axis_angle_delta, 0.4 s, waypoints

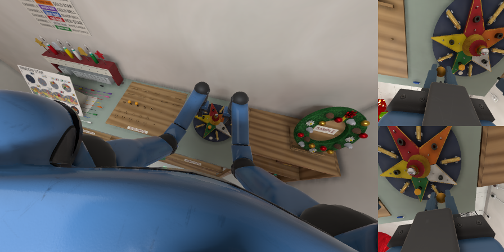R 539 -107 154, 0 0 -100, 0 -100 0, 22. L 549 78 155, 0 0 -100, 0 -100 0, 22. Base. Camera 91 19 881, 44 12 -89, 27 -96 0

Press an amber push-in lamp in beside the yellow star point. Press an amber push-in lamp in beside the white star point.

right position: 1.3 -0.3 -4.1; rotation: -0.26 0.97 0.00 0.5; gripper: 0.0
left position: 3.6 -2.0 0.0; rotation: 0.96 0.18 -0.24 0.1; gripper: 0.0
